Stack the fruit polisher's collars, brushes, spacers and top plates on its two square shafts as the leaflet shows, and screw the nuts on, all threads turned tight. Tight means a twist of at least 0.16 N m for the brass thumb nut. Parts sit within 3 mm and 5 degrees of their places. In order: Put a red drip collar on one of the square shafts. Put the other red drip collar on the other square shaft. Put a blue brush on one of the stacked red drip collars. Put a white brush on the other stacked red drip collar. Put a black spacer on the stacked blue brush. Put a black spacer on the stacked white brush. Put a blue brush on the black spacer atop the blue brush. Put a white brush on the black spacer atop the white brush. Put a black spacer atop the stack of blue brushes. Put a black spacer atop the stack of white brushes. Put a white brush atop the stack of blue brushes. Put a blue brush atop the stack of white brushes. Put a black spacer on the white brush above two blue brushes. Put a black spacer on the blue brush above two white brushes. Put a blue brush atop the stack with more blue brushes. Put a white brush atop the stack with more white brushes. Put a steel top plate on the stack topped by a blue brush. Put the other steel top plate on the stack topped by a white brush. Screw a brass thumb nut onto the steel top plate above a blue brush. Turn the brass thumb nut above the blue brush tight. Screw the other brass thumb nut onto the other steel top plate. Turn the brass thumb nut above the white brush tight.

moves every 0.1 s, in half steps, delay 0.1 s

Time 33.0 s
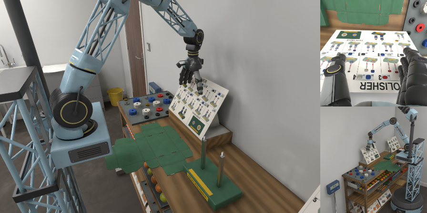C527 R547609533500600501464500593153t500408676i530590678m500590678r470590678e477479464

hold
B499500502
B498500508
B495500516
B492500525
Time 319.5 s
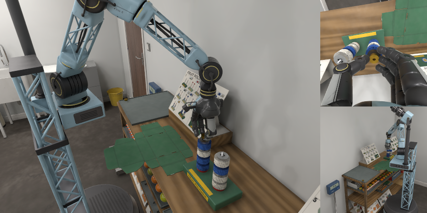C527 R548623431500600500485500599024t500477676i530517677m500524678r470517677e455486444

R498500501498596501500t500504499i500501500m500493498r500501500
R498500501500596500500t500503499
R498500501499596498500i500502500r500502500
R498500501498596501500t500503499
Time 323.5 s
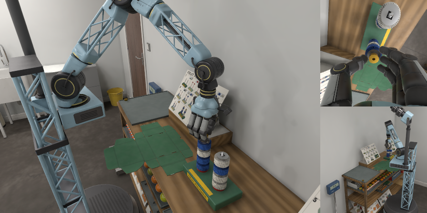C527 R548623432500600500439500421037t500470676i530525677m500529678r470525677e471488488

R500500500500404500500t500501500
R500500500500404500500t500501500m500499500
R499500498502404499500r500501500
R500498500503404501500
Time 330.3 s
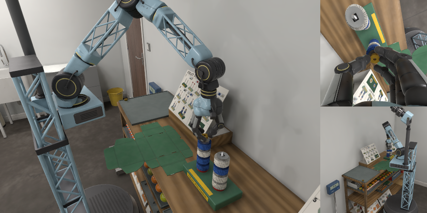C527 R549624432500600500400500505023t500479676i530511676m500526679r470511676e477494499

R498500501500496500500t500502499m500496499
R497500502500494500500t500499500m500501500
R497500502500490500500
R497500502500486500500i500501500m500501500r500501500
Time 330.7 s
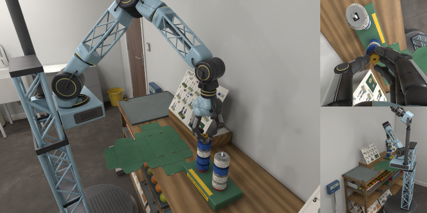C527 R549624432500600500400500501026t500478676i530511676m500526679r470512676e477494499

R497500499500476500500t500500499i500502500m500501500r500502500
R497500499500462500500t500498500i500504500m500503500r500504500
R497500502500438500500t500494499i500510501m500506499r500510501
R496500500500418500500t500492500i500513502m500505499r500512502
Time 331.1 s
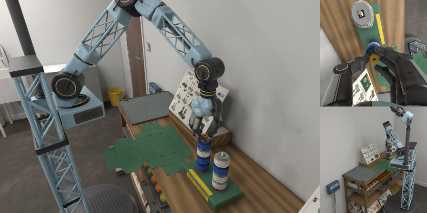C527 R548624432500600500401500484028t500476676i530513676m500528679r470513676e476493497

R497500499500406500500t500492499i500511502m500502499r500510502
R499498498500404500500t500497500m500499499r500507501
R502498499500404500500t500501500i500503501m500497500
R500500500503404501500t500502500i500502500m500496500
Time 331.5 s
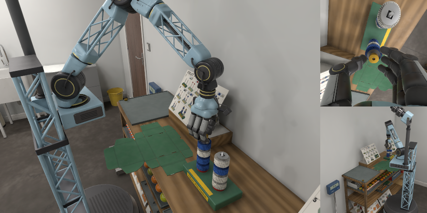C527 R548624432500600500438500421039t500469676i530526678m500531678r470526678e471488488

R500500500503404501500
R500498500500404500500
R500498500500404500500
R500500500502404499500
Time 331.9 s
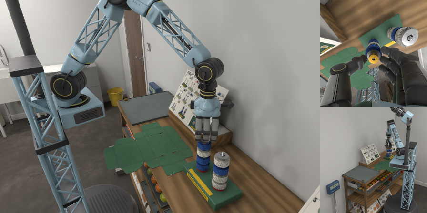C527 R548624432500600500496500400035t500470676i530527678m500528678r470527678e469487482

R502500499502404499500
R500500500502404499500
R499498503500404500500
R500500500500406500500
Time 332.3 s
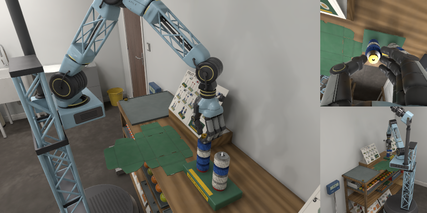C527 R548624432500600500563500422034t500470676i530527678m500527678r470527678e466485474

R500500500501406502500
R500500500501404502500
R500498500502404499500e483496456
R498498501502404499500
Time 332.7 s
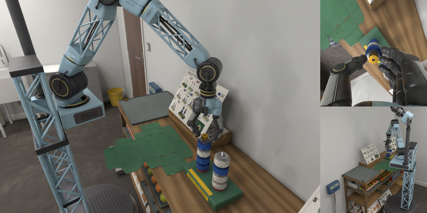C527 R548624432499600500598500482034t500470676i530527678m500527678r470527678e463485467

R499500498500404500500
R501500502500404500500
R501500502501404502500
R497500499501404502500
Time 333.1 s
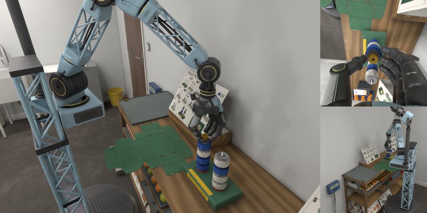C527 R548623432500600499586500551034t500470676i530527678m500527678r470527678e460484458

R499500498502406499500
R500500500502406499500
R498500501500404500500
R498500501500404500500
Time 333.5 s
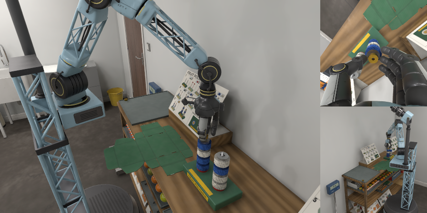C527 R548623432500600500532500595034t500470676i530527678m500527678r470527678e457485451

R498500501501404502500
R499500498501404502500e486514452
R500500500502404499500
R500500500502414499500
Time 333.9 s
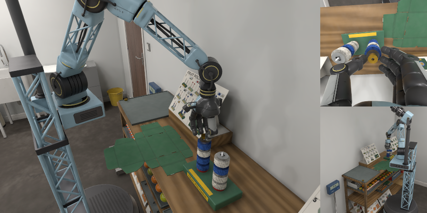C527 R548623432500600499454500589034t500470676i530527678m500527678r470527678e453488440

R498500501500448500500
R500500500500482500500
hold
hold
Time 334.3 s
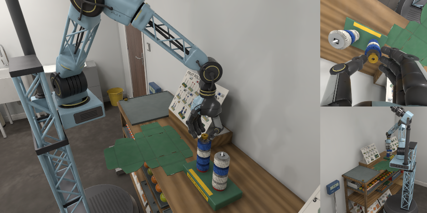C527 R548623432500600500428500569034t500470676i530527678m500527678r470527678e452489437

R500500500500504500500t500502500i500498500m500498500r500499500
R502500499500508500500t500505500i500495500m500494500r500495500
R502500499500512500500t500509500i500492500m500491500r500492500
R502500499500518500500t500505500i500496500m500495500r500491500
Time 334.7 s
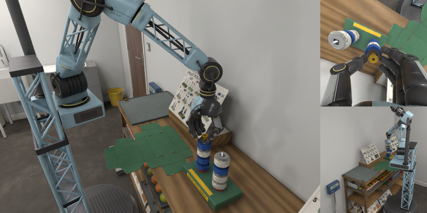C527 R548623432500600500430500571031t500472676i530526678m500525678r470526678e452489437

R502500499500532500500t500501500i500495500m500500499r500496500
R501500497500550500500t500499500i500496500m500500499r500496500
R501500497500572500500t500502499i500501500m500497499r500501500
R499500498498590501500t500511496i500497498m500491498r500496498
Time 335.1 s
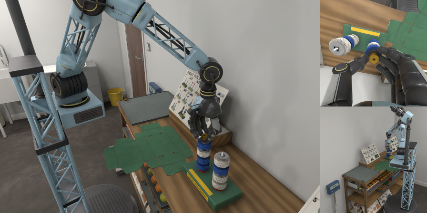C527 R548624431500600500449500586027t500475676i530519678m500525678r470519678e454488440

R499500498498598501500t500521492i500492497m500486496r500491497
R499500498499600498500t500526488i500488495m500482494r500488495
R498498501499600498500t500524489i500491497r500491497
R498498504498598501500t500522490i500495498m500479493r500494498
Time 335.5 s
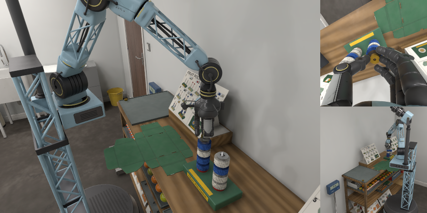C527 R548624431500600500516500599023t500480675i530512675m500526679r470511675e456486448

R499498506498598501500t500521491i500498500m500477493
R499498506498598501500
R500498504498598501500
R502500506498598501500t500520492r500500501
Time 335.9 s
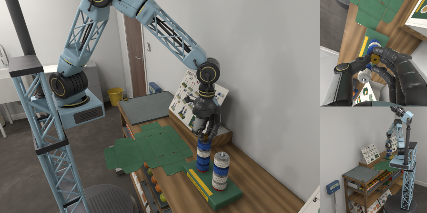C527 R547624431500600500583500556022t500481674i530508673m500527679r470505673e460484458

R502500506497596499500t500519492r500501501
R503500505499594498500t500518493i500501501m500478494
R503500505500594500500t500517493m500479494r500502501e512502530
R502500503501594502500t500516494i500502501m500480494
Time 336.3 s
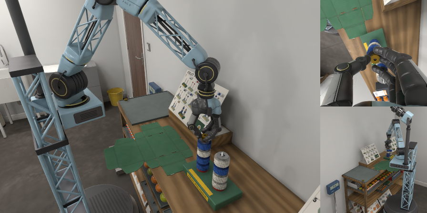C527 R547624432500600500600500497023t500480675i530508674m500526679r470505674e462484465

R502500503498594501500t500515494i500502501m500481494r500502501
R504500502498596501500t500513495i500503501m500482494r500502501
R504500502498598501500r500502501
R504502502500598500500t500512496m500482495r500502501
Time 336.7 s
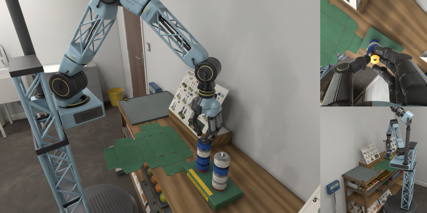C527 R547624432500600500574500433023t500480675i530510675m500526679r470507675e465484472

R503500501500598500500
R503500501500598500500i500501500m500483495
R503502501498598501500r500501500
R503502501498600501500t500511496
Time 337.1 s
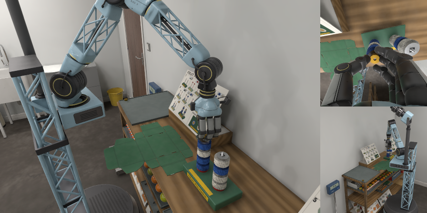C527 R548624432500600500510500401023t500479676i530511675m500526679r470509676e468486480

R503502501500600500500i500501501r500501500
R502502499500598500500r500501500
R500500500500598500500
R500502500498600501500e516516535
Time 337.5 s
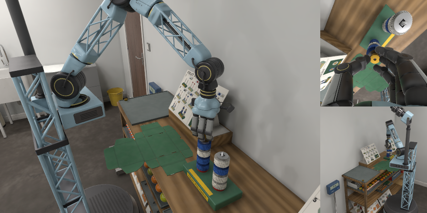C527 R548624432500600500441500419023t500479676i530513676m500526679r470510676e472489489

R500502500498598501500
R500500500500596500500
R500502500500588500500
R498502501500556500500
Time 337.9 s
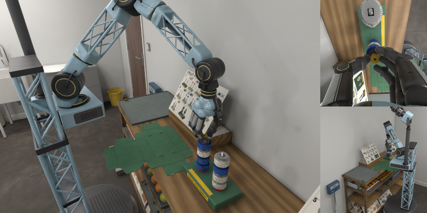C527 R549624432500600500402500479023t500480676i530513676m500526679r470510676e476493496

hold
R498500501500502500500
hold
Rt500508497m500487496
R497502502500496500500t500503499m500496499
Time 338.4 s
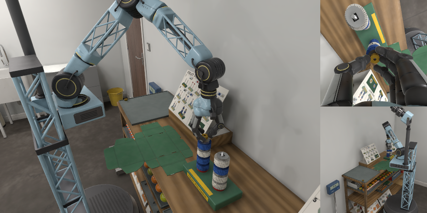C527 R549624432500600500400500505023t500479676i530513676m500526679r470510676e477494499

R497502502500492500500t500499500m500501500
R497502502500488500500i500501500r500501500
R497502502500484500500i500502500m500501500r500502500
R496500500500476500500t500499500m500501500
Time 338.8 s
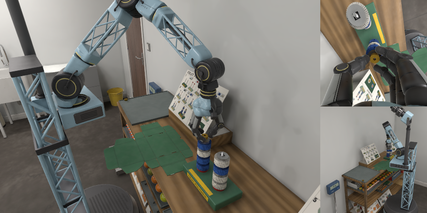C527 R549624432500600500400500499026t500477676i530513676m500527680r470511676e477494499

R496500500500464500500t500497500i500504500m500503500r500504500
R497500499501438502500t500493499i500510501m500505499r500510501
R497500499501416502500t500492499i500511501m500504499r500513502
R499500498500406500500i500509501m500501499r500511502
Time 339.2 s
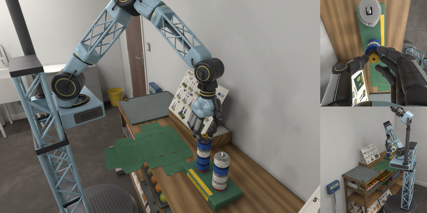C527 R548624432500600500410500456036t500472676i530522677m500531679r470520677e474491494

R499498498502404499500t500498500i500505501m500498499r500507501
R500498500502404499500i500503501m500497500
R500500500500404500500m500497500
R500500500500404500500t500501500m500498500
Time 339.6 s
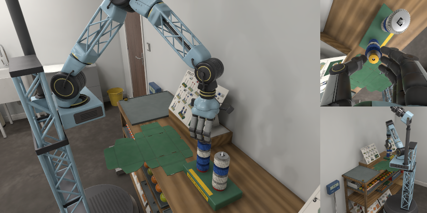C527 R548624432500600500453500412037t500469676i530527678m500529678r470526678e472489487

R500498500502404499500
R500498500502404499500
R500500500500404500500
R501500502500404500500
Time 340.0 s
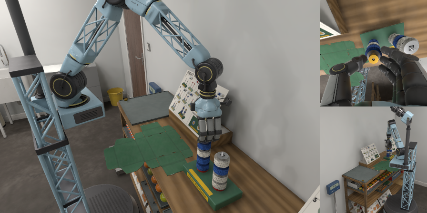C527 R548624432500600500531500405035t500470676i530527678m500528678r470527678e467486478

R500500500501404502500
R499498498501404502500
R500500500502404499500
R499500503502404499500
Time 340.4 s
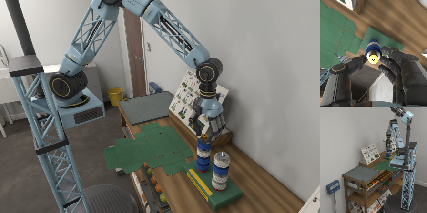C527 R548624432500600500586500449035t500470676i530527678m500528678r470527678e464485470

R500500500500404500500
R500500500501406502500
R500500500501406502500
R500498500502404499500
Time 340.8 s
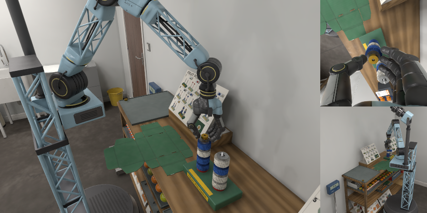C527 R548624432499600500599501517035t500470676i530527678m500528678r470527678e462485463

R500498500502404499500e483500456
R498500501500404500500
R499500498500404500500
R500500500501404502500
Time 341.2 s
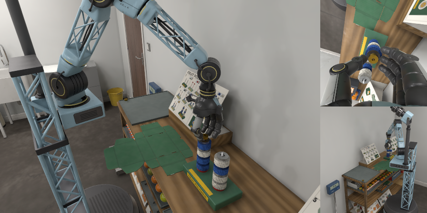C527 R548624432500600499570500572035t500470676i530527678m500528678r470527678e459485456

R500500500501404502500
R498502501502404499500
R498500501502404499500
R497498499500406500500
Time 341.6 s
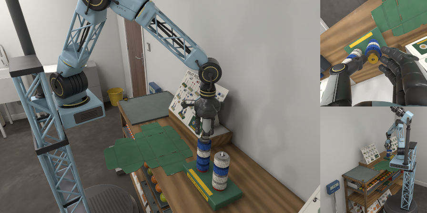C527 R548624432500600500506500600035t500470676i530527678m500528678r470527678e457486448

R500500500500406500500
R500500500501404502500
R500500500503412501500e485516455
R500500500502448499500
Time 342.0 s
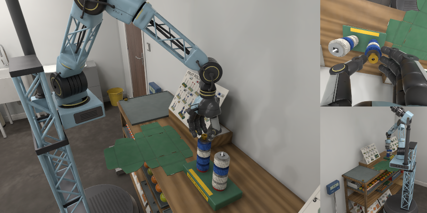C527 R548624432500600500439500580035t500470676i530527678m500528678r470527678e454488441

hold
R499500503500498500500
hold
hold
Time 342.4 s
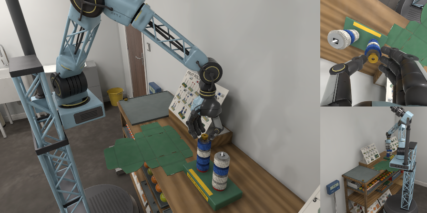C527 R548624432500600500428500569035t500470676i530527678m500528678r470527678e452489437

R502498499500504500500t500501501i500498500m500497500r500499501
R502498499500508500500t500505501i500494500m500494500r500496501
R502500499500512500500t500508500i500491500m500491500r500492500
R501500497500518500500t500506500i500495500m500494500r500494500
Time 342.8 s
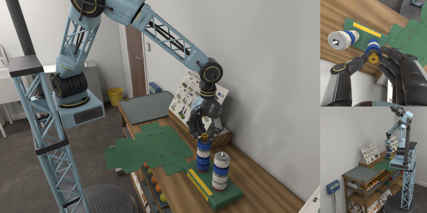C527 R548624432500600500431500572029t500472676i530524678m500524678r470525678e453489437

R502500499500532500500t500506500i500495500m500500499r500494500
R502500499500550500500t500505498i500498499m500495498r500498499
R501500497497572499500t500514494i500493497m500489496r500494497
R499500498497590499500t500522490i500489496m500483495r500490496
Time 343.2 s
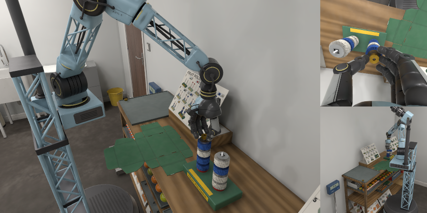C527 R548624431500600500462500592024t500477676i530517677m500525679r470517677e454488442

R497498499500598500500t500524489i500489496m500481494r500490496
R497498499500600500500i500492497m500480493r500492497
R497498502498600501500m500478493
R498498504498598501500t500521491r500498500
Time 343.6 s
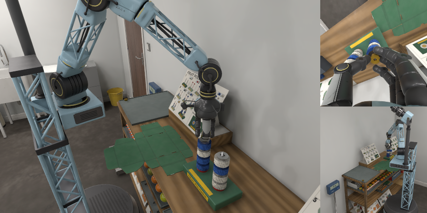C527 R548624431500600500525500597022t500481675i530507673m500526679r470508673e456486448

R498498504498598501500t500520491i500499500
R499498506497600499500t500519492i500500501r500500501
R499498506497600499500t500518492i500501501m500478493
R500498504498598501500t500517493m500479494r500501501e513496535
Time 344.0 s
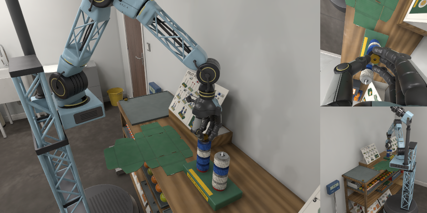C527 R547624431500600500583500555022t500480675i530506674m500526679r470507674e459485456

R500498504498598501500t500516493i500502500r500502500
R500498504498598501500t500515494i500502501m500480495
R500498504498598501500i500502501m500481494r500502500
R502500503500600500500t500515494
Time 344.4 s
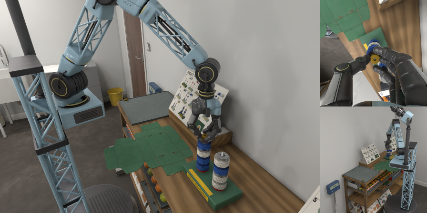C527 R547624432500600500599500486023t500480675i530508674m500525679r470509674e462484464

R502500503500600500500t500514494m500481494r500501501
R502500503498598501500
R502500503499598503500
R504500502500600500500
